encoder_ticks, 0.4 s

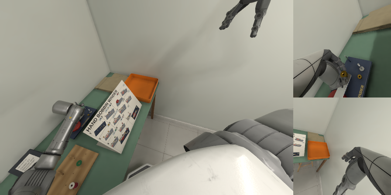R joints -28 91 75 113 101 -98 20, 384 -584 615, 0 0 -100, 100 0 0, 104, tips 9 -10 133, 25 112 135, 7 113 135, -11 113 131. L joints 30 23 -28 81 9 -69 44, 731 249 72, 0 0 -100, -99 -16 0, 18, tips 16 -32 134, 26 -65 135, 6 -66 135, -12 -47 60. Torso joints 841. Base. Camera 124 -37 737, 59 -29 -76, -45 -90 0
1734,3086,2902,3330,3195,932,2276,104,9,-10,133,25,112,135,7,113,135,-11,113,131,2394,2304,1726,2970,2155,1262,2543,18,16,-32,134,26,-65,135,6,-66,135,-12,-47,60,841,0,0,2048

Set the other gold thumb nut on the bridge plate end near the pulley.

1733,3087,2901,3329,3195,933,2276,104,9,-10,133,25,112,135,7,113,135,-11,113,131,2391,2301,1724,2959,2151,1273,2544,3,17,-45,130,25,-58,133,6,-61,133,-11,-46,60,841,0,0,2048
